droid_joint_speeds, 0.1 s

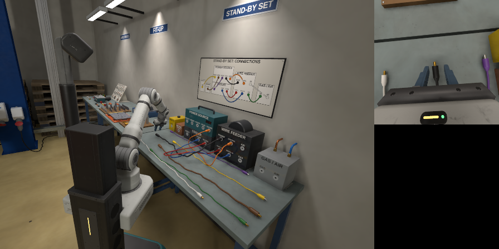R joints -2 41 83 31 41 -70, 748 102 66, 30 35 -89, 78 -62 2, 37. Torso joints 439. Base. Camera -637 -457 616, 93 19 -31, 23 -97 7

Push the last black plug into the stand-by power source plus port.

[0.00, 0.01, -0.02, -0.01, 0.00, 0.01, 0.66, 0.000, 0.000, 0.000, 0.00]
